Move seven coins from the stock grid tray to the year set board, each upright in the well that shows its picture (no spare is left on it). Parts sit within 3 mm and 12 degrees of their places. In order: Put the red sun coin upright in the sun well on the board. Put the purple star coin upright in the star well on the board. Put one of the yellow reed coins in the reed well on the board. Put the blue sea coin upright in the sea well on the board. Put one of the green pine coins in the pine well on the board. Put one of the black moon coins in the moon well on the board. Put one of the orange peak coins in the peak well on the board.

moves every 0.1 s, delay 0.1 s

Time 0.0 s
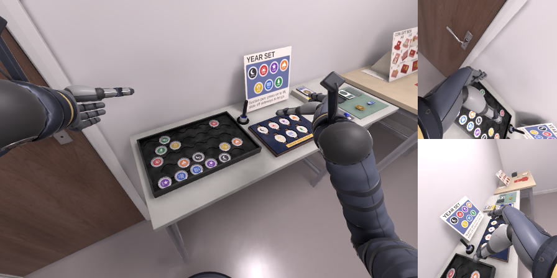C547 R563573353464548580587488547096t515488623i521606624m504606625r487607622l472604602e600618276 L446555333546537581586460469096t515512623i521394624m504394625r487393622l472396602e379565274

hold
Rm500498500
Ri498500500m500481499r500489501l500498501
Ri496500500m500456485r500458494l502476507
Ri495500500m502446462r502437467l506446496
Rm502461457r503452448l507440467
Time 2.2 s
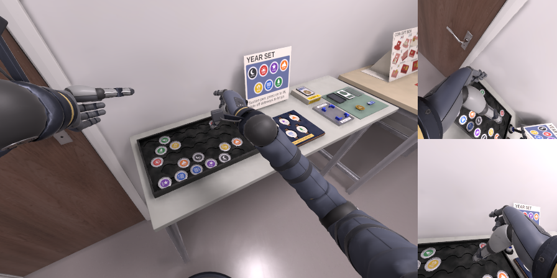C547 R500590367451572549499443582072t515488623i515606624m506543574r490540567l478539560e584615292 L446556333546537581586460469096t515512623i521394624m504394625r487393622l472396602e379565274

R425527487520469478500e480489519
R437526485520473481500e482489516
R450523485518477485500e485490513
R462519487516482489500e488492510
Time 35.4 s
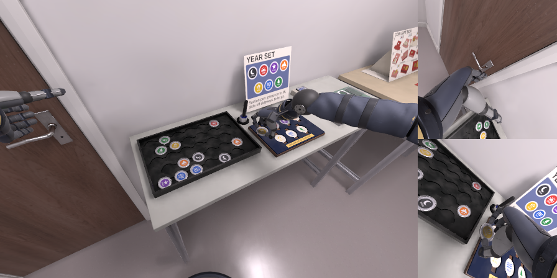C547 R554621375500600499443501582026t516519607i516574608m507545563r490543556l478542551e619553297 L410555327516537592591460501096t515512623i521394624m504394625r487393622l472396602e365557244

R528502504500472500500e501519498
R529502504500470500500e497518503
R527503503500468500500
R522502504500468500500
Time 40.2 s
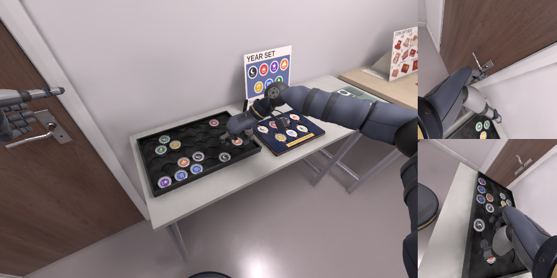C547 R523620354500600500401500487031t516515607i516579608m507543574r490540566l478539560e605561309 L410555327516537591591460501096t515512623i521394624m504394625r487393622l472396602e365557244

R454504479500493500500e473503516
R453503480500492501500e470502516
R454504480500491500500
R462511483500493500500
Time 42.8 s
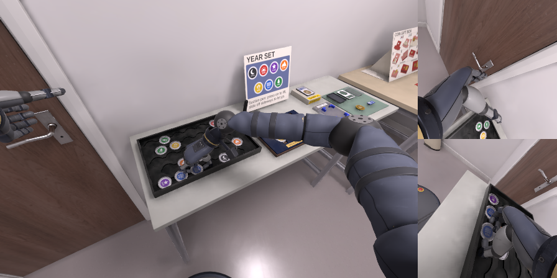C547 R490637339500600500405500468026t516519606i516575608m507543574r490540566l478539560e582570319 L410555327516537592591460501096t515512623i521394624m504394625r487393622l472396602e365557244

Rt500502500i500498499r500500499l501500499
Rt500503499i500496499m500500498r500500497l501501498
Rm500500497l501500497
Rt500504499m500500497r500500497
R500499499m500500497r500500497l500500498
R500495499m500500497
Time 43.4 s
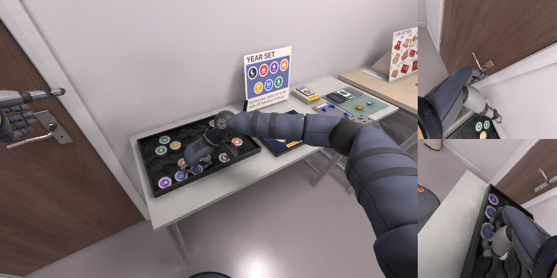C547 R490637339500600500405500468025t516519606i516575607m507543571r490540563l479539557e582570319 L410555327516537592591460501096t515512623i521394624m504394625r487393622l472396602e365557244

R500483501i501495499r500501498l500501498
R502467501t500504499i501494498m500501498
R508463503500503500500t500505499m500501498r500501498l500501498
R517472507500507500500t501506499i501493498m500500497r500501498l500501498e517480496
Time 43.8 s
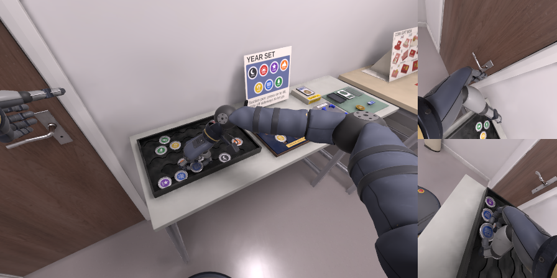C547 R490630339500600500405500468025t516519606i516575608m507544568r490541560l479540555e583567319 L410555327516537591591460501096t515512623i521394624m504394625r487393622l472396602e365557244

R527483512500512500500
R536491517500516500500m500500497r499501498l500501498
R541496519500518500500
R542497519500519500500
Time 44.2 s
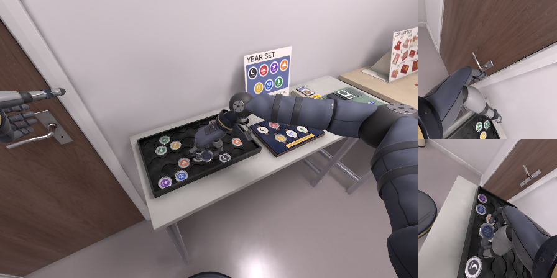C547 R501621344500600500401500485025t517519607i517574608m507544565r490542558l478541552e594561315 L410555327516537592591459501096t515512623i521394624m504394625r487393622l472396602e365557244

R542497519500519500500t500507498m500501499r500501498e530494481
R542497519500519500500e526492482
R542497519500519500500e525493481
R543498520500518500500e522495482
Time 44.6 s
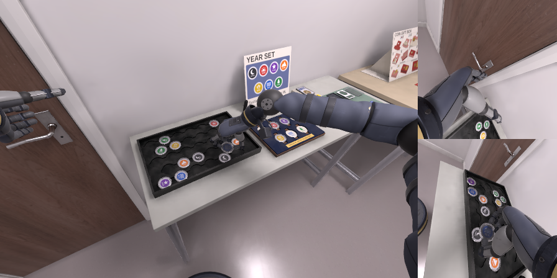C547 R520620353500600500401500514026t517519607i517575608m507545563r490543556l478542551e607558307 L410555327516537592591460501096t515512623i521394624m504394625r487393622l472396602e365557244

R543499520500518500500
R542499519500519499500
R542499519500519499500
R542500519500519500500
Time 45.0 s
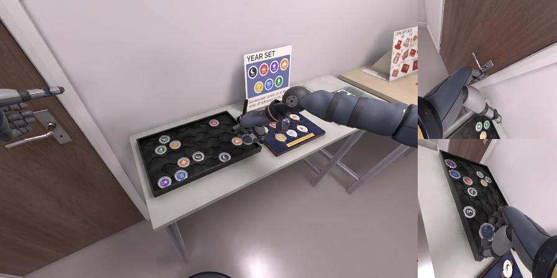C547 R538619362500600500409500541026t517519607i517575608m507545563r490543556l478542551e616556299 L410554327516537591591460501096t515512623i521394624m504394625r487393622l472396602e365557245

R542501519500518500500
R542502519500518500500e510495489
R542502519500519500500
R542502519500519499500
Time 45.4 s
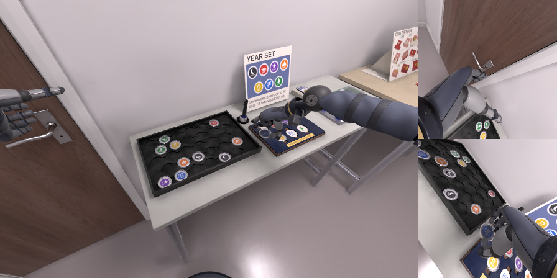C547 R557620371500600500424500565026t517519607i517575608m507545563r490543556l478542551e622556293 L410555327516537591591460501096t515512623i521394624m504394625r487393622l472396602e365557244

R542503519500518499500
R542503520501518500500
R540503518501519500500
R535503516500519499500
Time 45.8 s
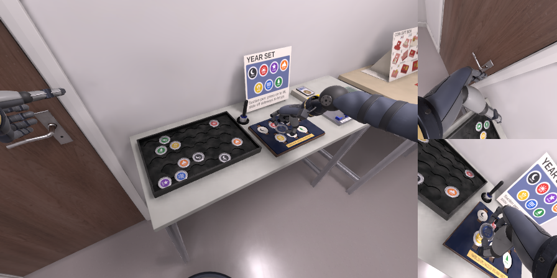C547 R575621379500600500445500584026t517519607i517575608m507545563r490543556l478542551e624556291 L410555327516537591591460501096t515512623i521394624m504394625r487393622l472396602e365557244

R529508513500515499500
R522518510500509499500e497503504
R514521506t499506498e497504503
R506512503501501500500e499503501
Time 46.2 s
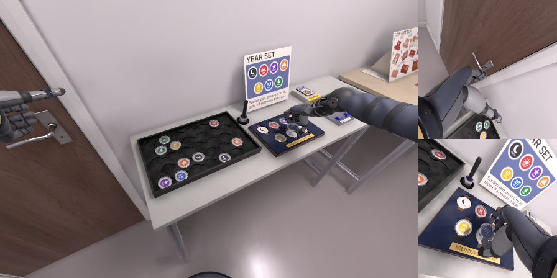C547 R588626386500600499465501594026t517519607i517575608m507545563r490543556l478542551e624557291 L410555327516537592591460501096t515512623i521394624m504394625r487393622l472396602e365557244

R502505501
hold
R499499499
hold
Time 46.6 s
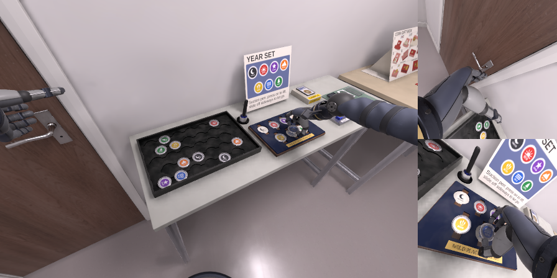C547 R590629386500600500466500594026t516519607i517575608m507545563r490543556l478542551e623558292 L410555327516537592591460501096t515512623i521394624m504394625r487393622l472396602e365557244

hold
R499506500
R499512499
R499512499
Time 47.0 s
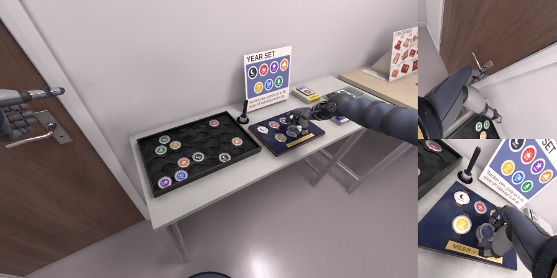C547 R589630386500600500466500594026t516519607i517575608m507545563r490543556l478542551e623558292 L410555327516537592591460501096t515512623i521394624m504394625r487393622l472396602e365557245

R500509500
R500506500
hold
hold
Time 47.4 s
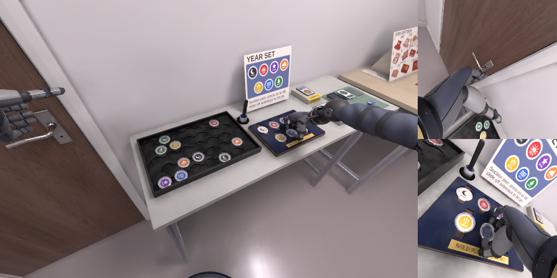C547 R589634386500600500466500594026t516519607i517575608m507545563r490543556l478542551e622560292 L410555327516537591591460501096t515512623i521394624m504394625r487393622l472396602e365557244

hold
Rt500503499i501496499
Rt501500500i500499500
Rt499498500i500502500
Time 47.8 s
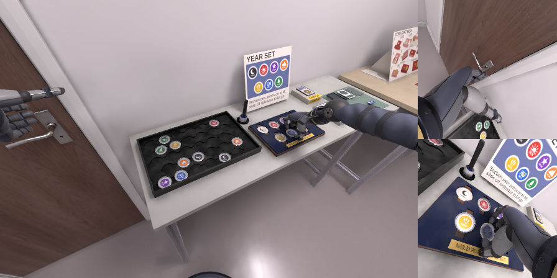C547 R589634386500600500466500594026t516519607i517575608m507545563r490543556l478542551e622560292 L410555327516537592591460501096t515512623i521394624m504394625r487393622l472396602e365557245

Rt499497501i500503500
hold
Ri500502500m500499502r500499502l500499501
Ri499501500
Rl500500501
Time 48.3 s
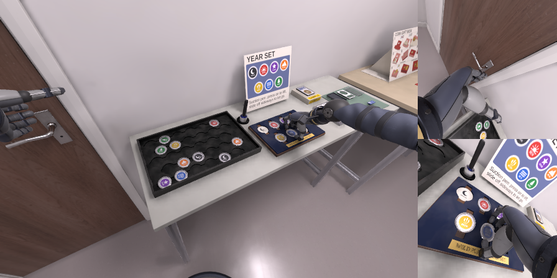C547 R589634386500600500466500594029t515517607i517578608m507545563r490542556l478541551e622560292 L410555327516537592591460501096t515512623i521394624m504394625r487393622l472396602e365557245

R500498500t500499500
R500495500
R497484499m500500503r500500502l501499502
R492469498t501500500m500500506r500499504l501499504
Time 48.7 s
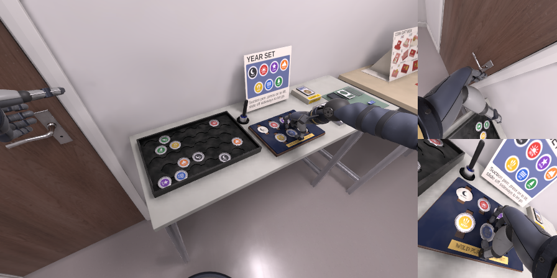C547 R589633386500600500466500594030t515516607i516578608m507544565r490542558l478541552e623560292 L410555327516537592591460501096t515512623i521394624m504394625r487393622l472396602e365557244

R479466496m500500506r500500504l500500503
R461478494m500500505r500500503l500500503e495487505
R449490492m500500504r500500502
R446495492r500500502
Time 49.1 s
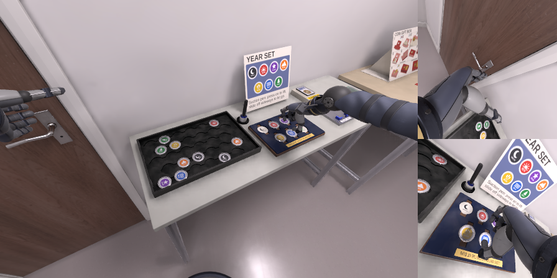C547 R580622385500600500466500594030t516516607i516578608m507544571r490541562l478541556e623555292 L410555327516537592591460501096t515512623i521394624m504394625r487393622l472396602e365557245

R446497492r500500502l500500501
R446497492e483496519
R446497491r500499501e480494520
R445497491r500499501l501499501
